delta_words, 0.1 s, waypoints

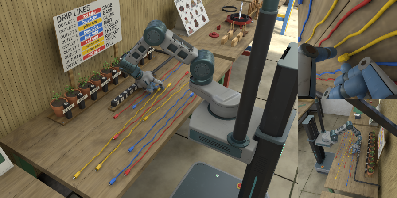R 32 903 1382, 58 75 33, -79 41 45, 18, tips 0 -41 158, -18 0 124, 0 -5 145, 22 0 95. Base. Camera 916, -1 58 82, 100 1 0

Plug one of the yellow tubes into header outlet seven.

R left 1 down 2 tipaway 0 close 2t500500500i494500490m500498498r501500504 B500500500
